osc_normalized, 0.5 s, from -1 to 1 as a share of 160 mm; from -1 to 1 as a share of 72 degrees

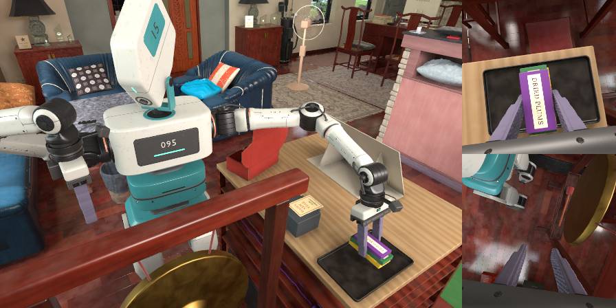R 301 -253 1171, 0 0 -100, 98 17 0, 50. L 567 508 930, 24 1 -97, 8 -100 1, 54. Base. Camera 948 -166 1680, -77 37 -53, 43 90 0

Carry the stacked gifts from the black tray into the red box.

[0.000, 0.000, 0.000, 0.000, 0.000, 0.000, 0.22, -0.014, -0.013, 0.337, 0.000, 0.000, 0.000, 0.19, 0.000, 0.000, 0.000]
